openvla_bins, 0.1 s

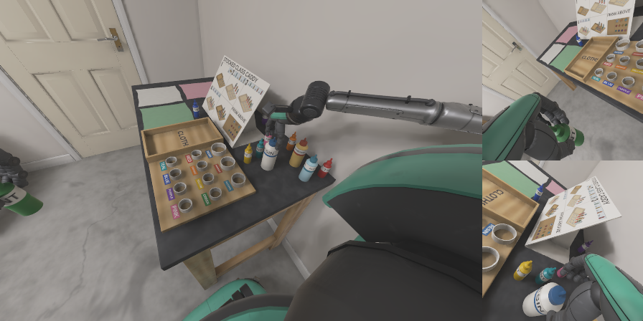R 115 -74 572, -7 70 71, -24 -71 67, 64, tips 15 10 125, 21 88 126, 4 90 125, -12 91 122, -28 92 108. L -377 48 255, -7 69 72, 16 72 -68, 24, tips 15 -26 125, 21 -64 126, 4 -65 125, -12 -59 122, -28 -61 109. Base. Head -35 40. Camera 486, 7 -70 -71

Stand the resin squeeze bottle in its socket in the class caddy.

127 133 133 128 128 128 193 128 128 128 128 128 128 128 128 128 128 128 128 128 128 128 128 128 128 128 128 128 24 128 128 128 128 128 128 128 128 128 128 128 128 128 128 128 128 128 128 128 128
